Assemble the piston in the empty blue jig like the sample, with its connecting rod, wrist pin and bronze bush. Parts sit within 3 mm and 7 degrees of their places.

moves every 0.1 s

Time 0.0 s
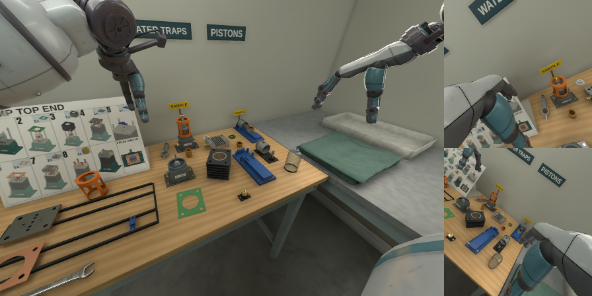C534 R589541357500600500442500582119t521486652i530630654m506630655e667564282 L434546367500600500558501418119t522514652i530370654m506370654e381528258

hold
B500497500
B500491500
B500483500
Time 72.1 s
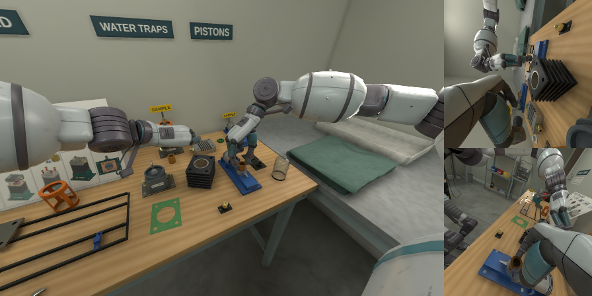C534 R518589355507599485410499456015t522533653i524581654m509556579e636534329 L465578368497564577402514484012t524464633i526419635m509446593e376503241

R499500501
R499501502t503512498i501489498
hold
R500501500502500500500
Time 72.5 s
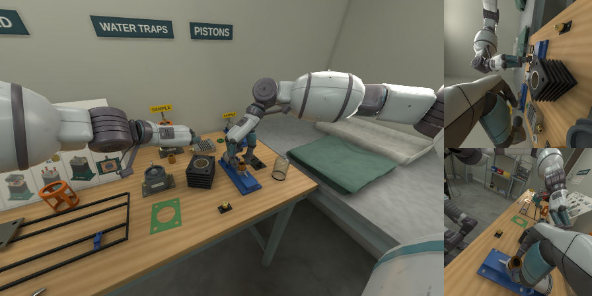C534 R518590356507599485410499456015t523533653i523582655m509556579e635534330 L465578368497564577402514484012t524464633i526419635m509446593e376503241

R501502499503500501500
R501502497504500502500
R501502497506500503500
R501502497506500503500
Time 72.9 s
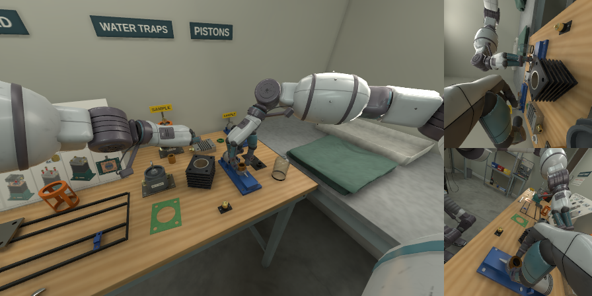C534 R518591355504600492410500456015t523534653i523582655m509556579e638536328 L465578368497564577402514484012t524464633i526419635m509446593e376503241

R501503497505500503500
R500502498503500502500
R500502499
R499501500501500500500t500511497
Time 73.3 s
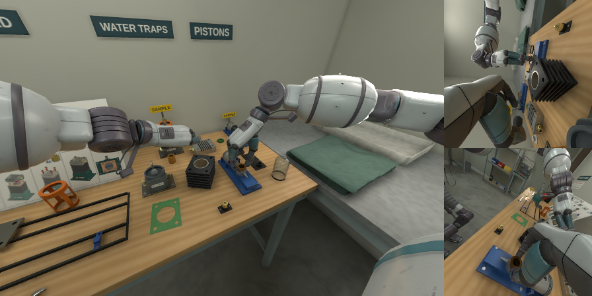C534 R518592355501600496410500456015t523534653i523582655m509556579e640537326 L465578368497564577402514484012t524464633i526419635m509446593e376503241

hold
hold
hold
hold
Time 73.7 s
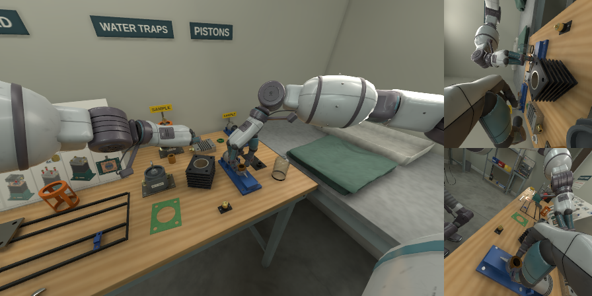C534 R518592355501600497410500456015t522534653i523582655m509556579e640537326 L465578368497564577402514484012t524464633i526419635m509446593e376503241

R500499500t501509498i501490497
Rt500504499i500496499
Rt500499500i500501500
R500499500
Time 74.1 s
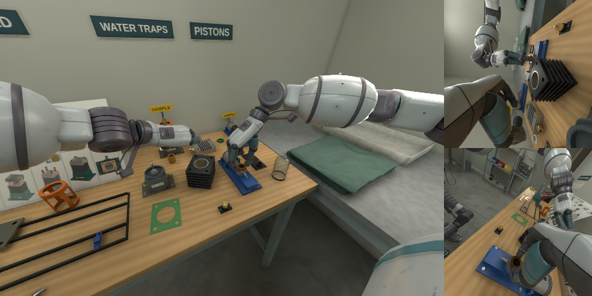C534 R518592355501600497410500456016t522533653i523583655m509556579e640537326 L465578368497564577402514484012t524464633i526419635m509446593e376503241

R500494500i500501500
R500489500t500499500i500501500
R500485500t500498500i500502500
R501481499t500494500i499506500m500499504
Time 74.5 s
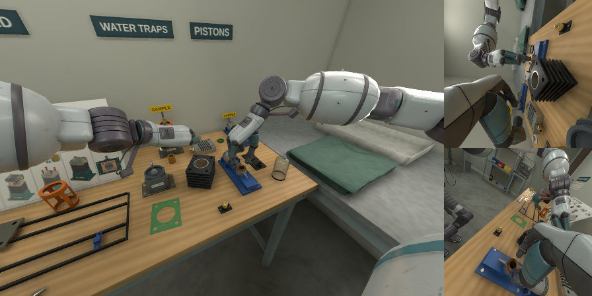C534 R518588355501600497410500456018t522531653i523585655m509556579e640537326 L465578368497564577402514484012t524464633i526419635m509446593e376503241

R502474496m500500507
R503468493t499497500m500500507
R505464488m500500508
R507464485m500499506
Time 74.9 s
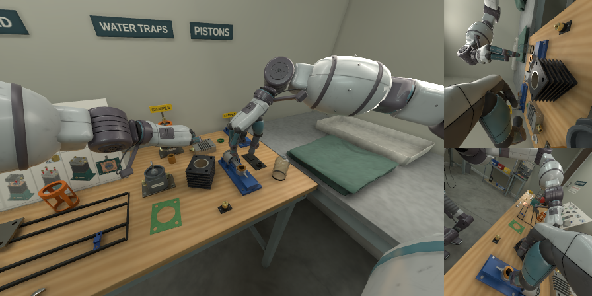C534 R519574352501600497410500456025t521527653i522590655m509555587e642535324 L465578368497564577402514484012t524464633i526419635m509446593e376503241

R508469486i500499500m500499505
R506475488499500500500m500500503
R504484492m500500502
R502491495
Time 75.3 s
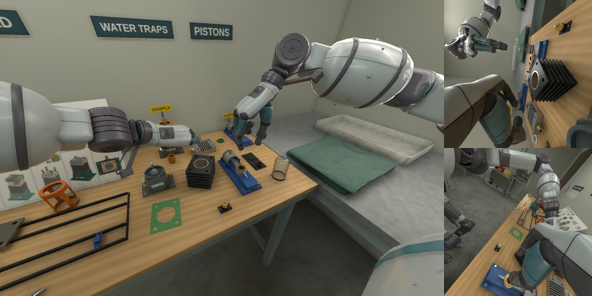C534 R522563347501600497410500456025t521527653i522589655m509554592e643535322 L465578368497564577402514484012t524464633i526419635m509446593e376503241

R501495498
hold
hold
hold
